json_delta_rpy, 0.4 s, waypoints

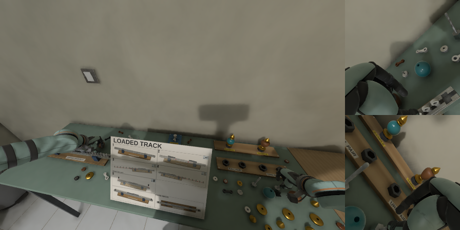R 442 -407 77, 7 -12 -99, 100 5 6, 6, tips 13 26 104, 13 53 105, 6 37 58. L 458 477 114, 0 0 -100, -99 -13 0, 13, tips 12 -21 104, 13 -58 105, 5 -36 62. Base. Head 10 31. Camera 136 15 627, 79 14 -59, 16 -99 -2

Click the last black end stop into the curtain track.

{"right": {"position": {"x": -23.9, "y": -0.4, "z": -16.7}, "rotation": {"roll": -9.7, "pitch": -3.5, "yaw": 9.2}, "thumb": {"thumb_x": 0.2, "thumb_y": 0.0, "thumb_z": 0.0}, "index": {"index_x": -0.2, "index_y": -0.3, "index_z": 0.0}, "middle": {"middle_x": 0.0, "middle_y": 0.0, "middle_z": 2.3}}, "left": {"position": {"x": -0.1, "y": -0.1, "z": 0.1}, "index": {"index_x": 0.2, "index_y": 1.1, "index_z": -0.1}, "middle": {"middle_x": 0.0, "middle_y": 0.0, "middle_z": 0.1}}, "base": {"forward": 0.0, "left": -0.2, "turn_left": 0.0}, "head": {"pan": 0.2, "tilt": 0.1}}
